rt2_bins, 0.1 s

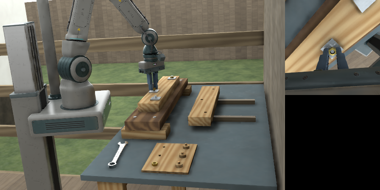R 382 85 137, 0 0 -100, -80 -60 0, 16. Base. Camera 403 -1550 553, -4 96 -27, 100 2 -8

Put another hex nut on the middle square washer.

0 128 128 128 128 128 85 227 128 128 128
